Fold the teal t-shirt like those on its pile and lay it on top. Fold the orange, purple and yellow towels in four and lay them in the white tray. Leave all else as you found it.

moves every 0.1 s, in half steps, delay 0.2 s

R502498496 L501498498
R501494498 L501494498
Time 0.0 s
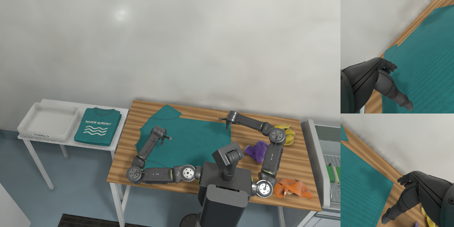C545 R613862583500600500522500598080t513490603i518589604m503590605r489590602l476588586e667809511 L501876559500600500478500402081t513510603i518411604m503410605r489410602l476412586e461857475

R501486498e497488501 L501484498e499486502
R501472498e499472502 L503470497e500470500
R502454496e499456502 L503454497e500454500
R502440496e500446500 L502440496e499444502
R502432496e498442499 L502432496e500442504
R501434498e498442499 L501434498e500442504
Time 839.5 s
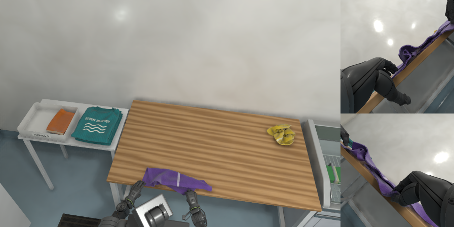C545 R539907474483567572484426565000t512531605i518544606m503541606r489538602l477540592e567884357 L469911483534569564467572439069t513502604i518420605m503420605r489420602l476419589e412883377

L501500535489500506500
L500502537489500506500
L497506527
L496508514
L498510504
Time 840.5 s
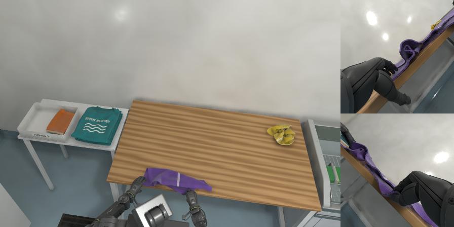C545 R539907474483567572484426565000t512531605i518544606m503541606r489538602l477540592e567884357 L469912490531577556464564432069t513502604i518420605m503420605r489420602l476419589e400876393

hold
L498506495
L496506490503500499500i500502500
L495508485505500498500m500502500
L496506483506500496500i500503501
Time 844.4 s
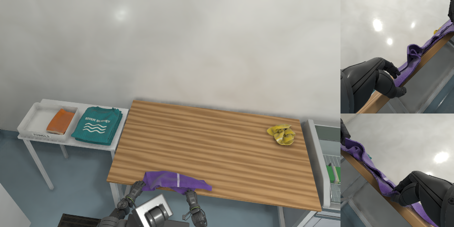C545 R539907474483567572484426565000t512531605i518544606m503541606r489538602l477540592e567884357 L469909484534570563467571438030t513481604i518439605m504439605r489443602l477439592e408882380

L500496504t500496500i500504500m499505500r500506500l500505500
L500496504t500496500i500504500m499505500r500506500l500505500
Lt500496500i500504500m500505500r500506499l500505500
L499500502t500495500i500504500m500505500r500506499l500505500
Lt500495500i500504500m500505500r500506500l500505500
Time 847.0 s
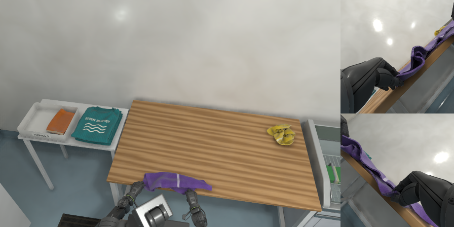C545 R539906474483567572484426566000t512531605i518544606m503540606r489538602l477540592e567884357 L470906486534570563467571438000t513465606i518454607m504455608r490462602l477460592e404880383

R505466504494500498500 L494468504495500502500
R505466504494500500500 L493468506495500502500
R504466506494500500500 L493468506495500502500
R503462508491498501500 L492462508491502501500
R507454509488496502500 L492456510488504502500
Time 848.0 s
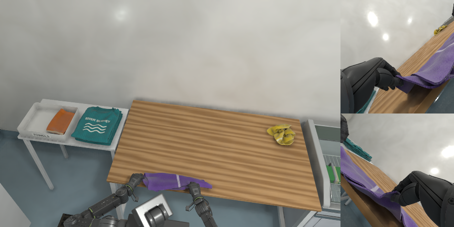C545 R542890477481576562483435574000t512530605i518543606m503540606r489538602l477540592e583876366 L468890490533578554464563431000t513465606i518454607m504455607r490462602l477460592e385860403

R509444510482494506500 L488444512484506498500
R511442511482494506500 L488444512483506499500
R510444513482494506500 L488444514483506499500
R510442513482494506500 L489444515484506498500
R508444512482496506500e550426530 L490444513484506498500e499438543
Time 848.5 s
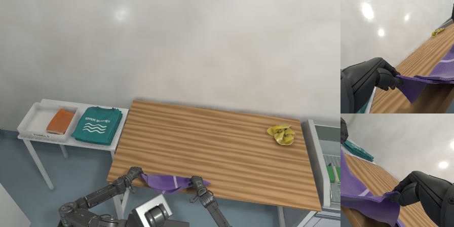C545 R545879480475582552483444581000t512530605i518543606m503540606r489538602l477540592e595866375 L467878492536583543461555426000t513465606i518454607m504455607r490462602l477460592e379846411

R508442512482496506500e547428528 L490444513484506498500e502440542
R510442513482494508500e541432526 L490444513484506498500e505444539
R508442512484494508500e535440521 L488442512484506498500e507452535
R509440510486494507500 L488440512484506498500
R506438507486496507500 L486440512486506498500
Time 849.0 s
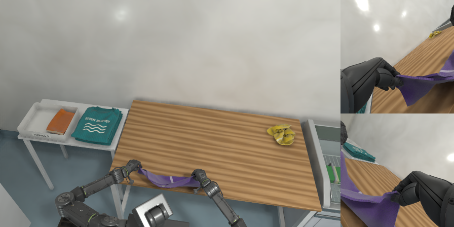C545 R547867482470586540482454587000t512530605i518543606m503540606r489538602l477540592e602854384 L465867495538587532459547422000t513465606i518454607m504455607r490462602l477460592e377832417

R506438507486496507500 L486440512486506498500
R505438509488496508500 L486438512486506498500
R505438509489496506500 L486438512486506496500
R507436509489496506500 L486438512486506496500
R506436507488496508500 L487438510486506496500
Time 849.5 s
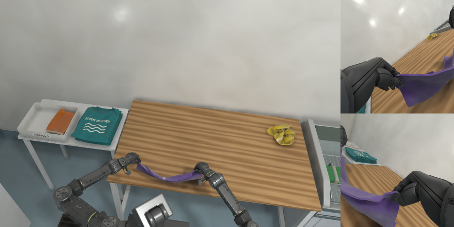C545 R550854484464588530482461590000t512530605i518543606m503540606r489538602l477540592e605846390 L463854497540589521456539419000t513465606i518454607m504455607r490462602l477460592e376823420

R506436507488496508500 L487436510486506496500
R506438507488496508500 L487436510486506498500
R506438507486496507500 L487438510486506498500
R505438509486496507500 L485438511486504498500
R507438509488496508500 L485438511486504496500
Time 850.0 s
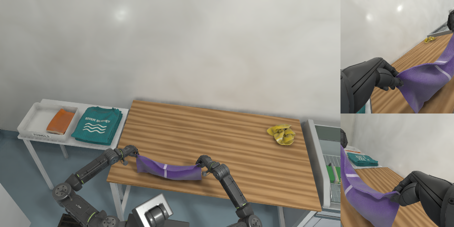C545 R552841486458588522482468593000t512530605i518543606m503540606r489538602l477540592e606840396 L462841500542590511454532417000t513465606i518454606m504456607r490462602l477460592e377819422

R506438507489496506500 L486438512488504497500
R505452504491498505500 L489454506490504498500
R501470503 L492472503
hold
R496496498
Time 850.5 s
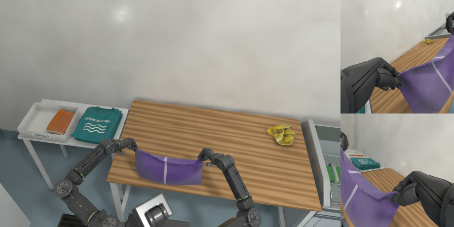C545 R554829488453587513481475595000t512530605i518543606m503540606r489538602l477540592e604834403 L460828502543590502452525416000t513465606i518454606m504456607r490462602l477460592e379815425

hold
hold
hold
hold
L494500500
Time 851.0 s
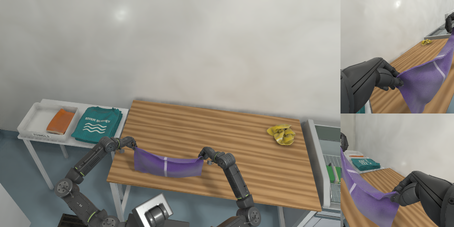C545 R554827488453587513481476595000t512530605i518543606m503540606r489538602l477540592e604833403 L459827502543590501452524416000t513465606i518454606m504456607r490462602l477460592e380815426

hold
hold
hold
hold
hold
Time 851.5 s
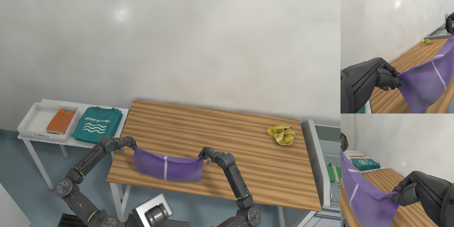C545 R554827488453587513481476595000t512530605i518543606m503540606r489538602l477540592e604833403 L459827502543590501452524416000t513465606i518454606m504456607r490462602l477460592e380815426

hold
hold
hold
hold
hold
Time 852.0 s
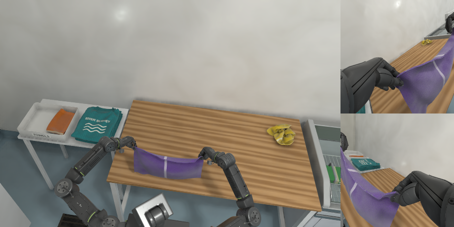C545 R554827488453587513481476595000t512530605i518543606m503540606r489538602l477540592e604833403 L459827502543590501452524416000t513465606i518454606m504456607r490462602l477460592e379815426

hold
hold
hold
hold
hold
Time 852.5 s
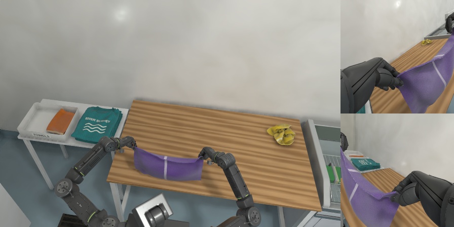C545 R554827488453587513481476595000t512530605i518543606m503540606r489538602l477540592e604833403 L459827502543590501452524416000t513465606i518454606m504456607r490462602l477460592e379815426

hold
hold
R497500497 L495502496e510488513
R496500494 L495502491 B502500500
R495500487 L495502487 B505500500
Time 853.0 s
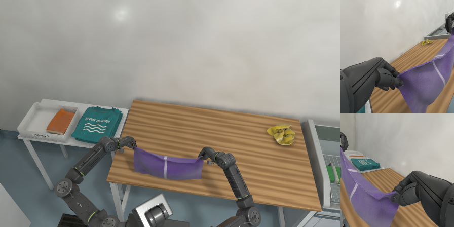C545 R554827488453587513481476595000t512530605i518543606m503540606r489538602l477540592e604833403 L459827502543590501452524416000t513465606i518454606m504456607r490462602l477460592e380815426

R494502484 L495502485 B507500500
R494504482 L494504482 B508501500
R495502476 L493502475 B510501500
R493500469 L491502470 B511501500
R492500466 L492502466 B512500500
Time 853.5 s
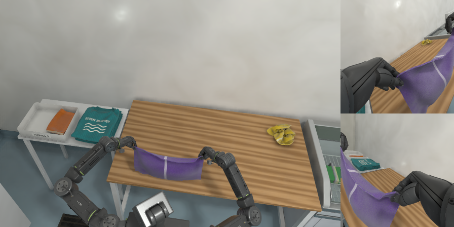C545 R554828489453587513481476595000t512530605i518543606m503540606r489538602l477540592e605833405 L459827502543590501452524416000t513465606i518454606m504456607r490462602l477460592e378814427

R493500465498498499500 L493502465 B513500500
R492500462 L494502463 B515501500
R493500460 L492502462 B515501500
R489502459 L491502459 B516501500
R490502457 L491502455 B516501500
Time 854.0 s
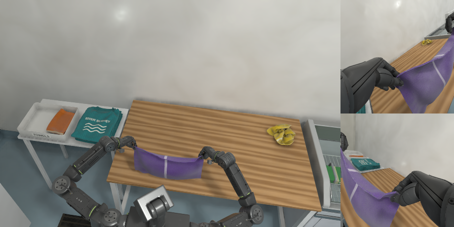C545 R554827489453587513480476595000t512530605i518543606m503540606r489538602l477540592e608833407 L459827503543590501452524416000t513465606i518454606m504456607r490462602l477460592e376814429

R492500456 L492502456 B516501500
R492500458 L492502458 B516501500
R492500458 L492502458 B516501500
R491502459e524484443 L491502459 B515500500
R490502461e525480441 L491502459 B514500500
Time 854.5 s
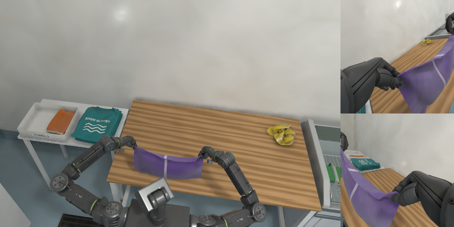C545 R554827489453587512480476595000t512530605i518543606m503540606r489538602l477540592e612832409 L459827503544590501452524416000t513465606i518454606m504456607r490462602l477460592e373813432

R490500461 L493502460 B513501500
R491502464 L492502462 B512501500
R489500469 L490502468 B511501500
R491500475 L492502473 B510500500
R492500477 L492502477 B508500500
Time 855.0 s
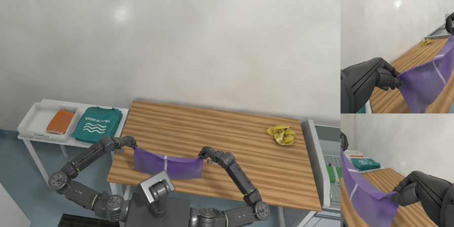C545 R554827489453587512480476595000t512530605i518543606m503540606r489538602l477540592e616830410 L459827503543590501452524416000t513465606i518454606m504456607r490462602l477460592e370811434

R494502482 L495502481 B506500500
R494500484 L494502482 B504501500
R491500490 B503500500
R492500494
hold
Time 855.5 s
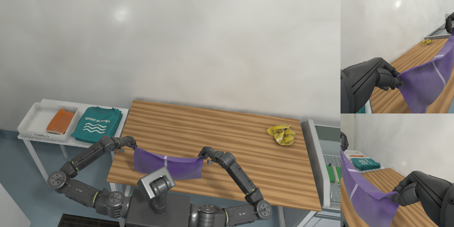C545 R554827489453587512480476595000t512530605i518543606m503540606r489538602l477540592e618828410 L459827502543590501452524416000t513465606i518454606m504456607r490462602l477460592e369811434

hold
hold
L494502498
hold
hold
hold
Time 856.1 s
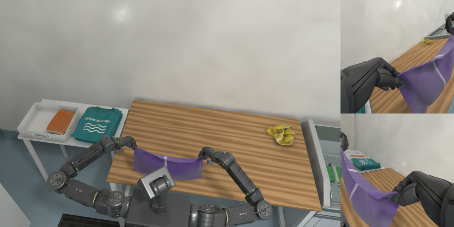C545 R554827488453587512480476595000t512530605i518543606m503540606r489538602l477540592e618828410 L459827502544590501452524416000t513465606i518454606m504456607r490462602l477460592e369811434

hold
R496502500 L493504501
R498506504499500497500 L492508503498498499500
R500508504497500497500 L491512505496498498500
R502510505497500497500 L491514505496498498500
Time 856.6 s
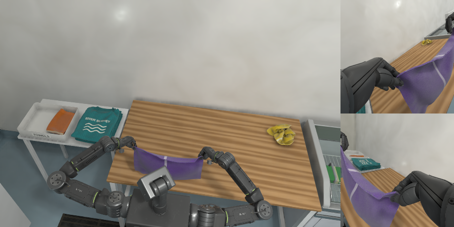C545 R554827488453587512480476595000t512530605i518543606m503540606r489538602l477540592e618828410 L459827502544590501452524416000t513465606i518454606m504456607r490462602l477460592e369811434

R502510505497500497500 L491514505496498498500
R500510504497500497500 L491514505496498498500
R500510504498500495500 L491512505494498498500
R500510506 L491514505
R499514513497500497500 L494518510
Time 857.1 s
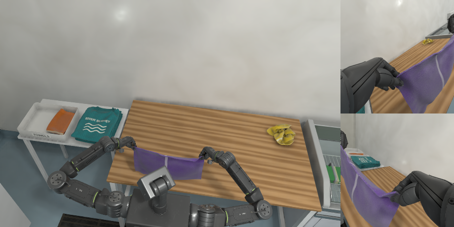C545 R555829490455589511480478595000t512530605i518543606m503540606r489538602l477540592e618828410 L458829504544590499454522414000t513465606i518454606m504456607r490462602l477460592e369811434

R499520519 L495522517497500501500
R499524523496500498500 L497524523
R500526526496500498500 L498526525495500502500
R500524526 L500526526
R500524526496500498500 L498526525
